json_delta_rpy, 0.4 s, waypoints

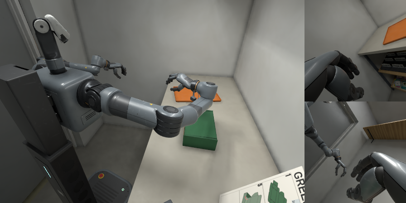R 446 -360 1082, 16 78 -61, 11 60 80, 26, tips 17 25 124, 25 68 124, 6 68 124, -14 68 121. L 561 103 1018, 33 -12 -94, -88 32 -35, 30, tips 17 -23 123, 26 -70 125, 6 -70 125, -15 -70 121. Base. Camera -306 -681 1483, 73 43 -53, 50 -87 -3

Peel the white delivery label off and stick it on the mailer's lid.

{"right": {"position": {"x": 3.5, "y": 0.1, "z": -1.5}, "rotation": {"roll": 0.0, "pitch": 0.2, "yaw": 0.0}, "thumb": {"thumb_x": 0.1, "thumb_y": 0.1, "thumb_z": 0.0}, "index": {"index_x": -0.1, "index_y": -0.7, "index_z": 0.3}, "middle": {"middle_x": 0.0, "middle_y": -0.8, "middle_z": 0.0}, "ring": {"ring_x": -0.3, "ring_y": 0.7, "ring_z": 0.0}}, "left": {"position": {"x": 3.3, "y": 0.1, "z": -2.0}, "rotation": {"roll": 0.0, "pitch": 0.3, "yaw": 0.0}, "grip": 0.31, "thumb": {"thumb_x": -0.2, "thumb_y": 0.0, "thumb_z": 0.1}, "index": {"index_x": -0.2, "index_y": -0.2, "index_z": 0.0}, "middle": {"middle_x": 0.0, "middle_y": -0.3, "middle_z": 0.0}, "ring": {"ring_x": -0.4, "ring_y": 0.5, "ring_z": 0.0}}, "base": {"forward": -22.0, "left": 0.0, "turn_left": -0.2}}
